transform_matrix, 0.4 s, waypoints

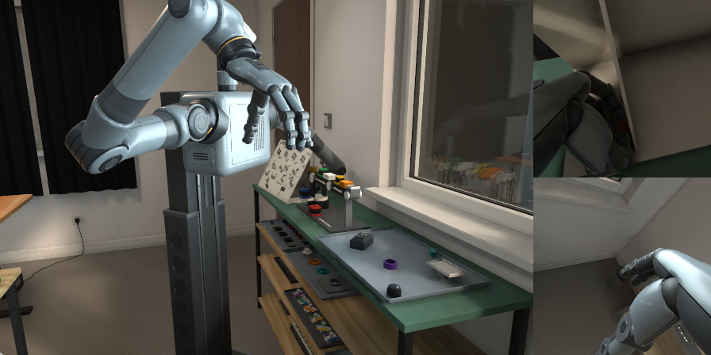R 456 -441 446, 0 0 -100, 98 -18 0, 96, tips 17 -13 122, 29 106 123, 6 107 125, -18 107 121. L 1 739 2, -33 28 -90, 51 85 8, 3, tips 17 -31 107, 25 -57 109, 6 -44 73, -13 -40 65. Base. Camera 759 -990 515, -49 85 -21, 87 50 -2
right matrix: 0.179 0.984 0.004 0.456 0.984 -0.179 0.003 -0.441 0.004 0.003 -1.000 0.446; gripper: 0.096; thumb: 0.017 -0.013 0.122; index: 0.029 0.106 0.123; middle: 0.006 0.107 0.125; ring: -0.018 0.107 0.121
left matrix: -0.793 0.514 -0.326 0.001 0.438 0.854 0.280 0.739 0.423 0.079 -0.903 0.002; gripper: 0.003; thumb: 0.017 -0.031 0.107; index: 0.025 -0.057 0.109; middle: 0.006 -0.044 0.073; ring: -0.013 -0.040 0.065
base: 0.000 0.000 0.000

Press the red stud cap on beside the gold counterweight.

right index: 0.029 0.106 0.124
left matrix: -0.793 0.514 -0.328 0.007 0.438 0.854 0.279 0.734 0.424 0.077 -0.902 0.014; gripper: 0.000; thumb: 0.018 -0.034 0.106; index: 0.025 -0.053 0.107; middle: 0.006 -0.044 0.069; ring: -0.013 -0.040 0.061
